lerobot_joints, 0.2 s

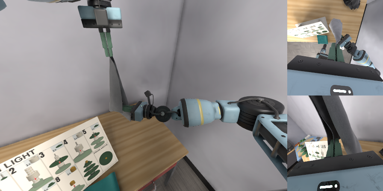R joints 95 33 -103 107 -54 -12 -31, 488 65 1125, 38 92 -9, 89 -39 -22, 2. L joints 145 2 -116 43 -43 108 49, 497 79 1383, 0 0 -100, 19 -98 0, 2. Torso joints 508. Base. Head -6 34. Camera 114 -9 1451, 82 -8 -57, -10 -100 0
{"right_j1.pos": 95.2, "right_j2.pos": 32.8, "right_j3.pos": -102.8, "right_j4.pos": 107.1, "right_j5.pos": -54.0, "right_j6.pos": -11.8, "right_j7.pos": -30.5, "right_grip.pos": 2, "left_j1.pos": 144.5, "left_j2.pos": 2.2, "left_j3.pos": -116.4, "left_j4.pos": 43.1, "left_j5.pos": -43.0, "left_j6.pos": 108.3, "left_j7.pos": 48.8, "left_grip.pos": 2, "t1.pos": 507.6, "forward.pos": 0.0, "left.pos": 0.0, "turn_left.pos": 0.0, "pan.pos": -5.7, "tilt.pos": 34.4}

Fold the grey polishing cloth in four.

{"right_j1.pos": 95.2, "right_j2.pos": 32.8, "right_j3.pos": -102.7, "right_j4.pos": 107.1, "right_j5.pos": -54.0, "right_j6.pos": -11.8, "right_j7.pos": -30.5, "right_grip.pos": 0, "left_j1.pos": 144.6, "left_j2.pos": 2.2, "left_j3.pos": -116.5, "left_j4.pos": 43.1, "left_j5.pos": -43.0, "left_j6.pos": 108.3, "left_j7.pos": 48.9, "left_grip.pos": 0, "t1.pos": 507.6, "forward.pos": 0.1, "left.pos": -0.1, "turn_left.pos": 0.0, "pan.pos": -5.6, "tilt.pos": 34.4}
